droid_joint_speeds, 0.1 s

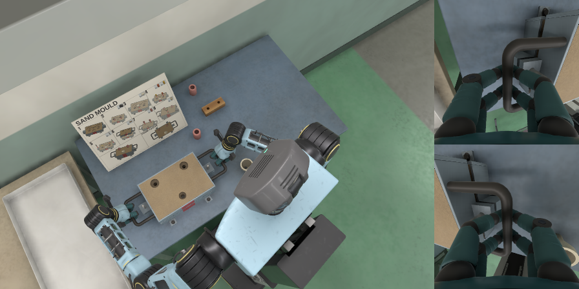R joints -11 15 -20 109 26 -82 125, 347 -108 939, 7 33 -94, -20 -92 -34, 0, tips 19 -4 128, 19 4 130, -19 5 130, -19 -3 130. L joints 12 32 -12 76 54 -88 79, 436 305 938, -8 -34 -94, -20 -91 35, 0, tips 19 5 129, 19 -2 129, -19 -3 129, -19 5 130. Torso joints 937. Base. Camera 45 209 2324, 24 -25 -94, -71 -71 0

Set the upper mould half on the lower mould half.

[0.02, -0.03, -0.01, -0.17, -0.01, 0.13, -0.06, 1.00, 0.000, 0.000, 0.000, 0.000, 0.000, 0.000, 0.000, 0.000, 0.000, 0.000, 0.000, 0.000, 0.05, -0.06, -0.04, -0.20, -0.05, 0.11, -0.10, 1.00, 0.000, 0.000, 0.000, 0.000, 0.000, 0.000, 0.000, 0.000, 0.000, 0.000, 0.000, 0.000, 0.000, 0.000, 0.000, 0.00]
